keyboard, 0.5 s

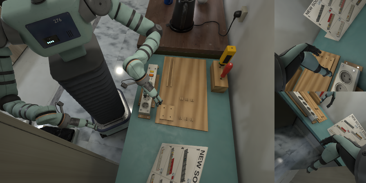R -323 710 224, 0 100 0, 99 0 -10, 81, tips 13 -10 103, 18 89 104, 3 90 105. L 9 667 337, 4 100 -4, -77 5 64, 67, tips 13 1 106, 18 -79 106, 3 -79 106. Base. Camera 819, -8 86 50, 100 9 0

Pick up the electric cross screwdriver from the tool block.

L> d95 r27 w55 i1 q6 x4 thumb 0 -7 1 index 0 2 0 middle 0 3 0
